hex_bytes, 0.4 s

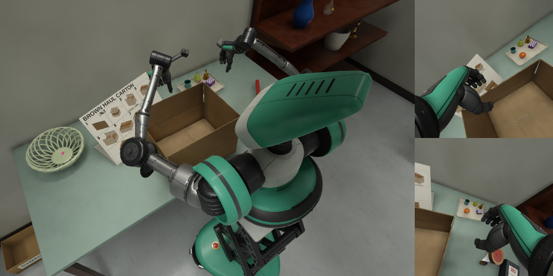R 86 712 958, -13 99 -3, -31 -1 95, 48, tips 16 16 124, 21 78 125, 4 79 125, -13 80 121, -27 82 110. L -172 720 823, 15 99 -1, 52 -8 -85, 51, tips 15 -14 124, 21 -80 125, 4 -81 125, -12 -81 121, -27 -85 110. Base. Camera 1104, 0 80 60, 100 -1 0

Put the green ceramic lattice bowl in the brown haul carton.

83687C8E97E76BC9708548007CD806800818800800800800800800800800800800A406E09237926C973E79B80180E80180080180080080C8018008008007FC820803800800800
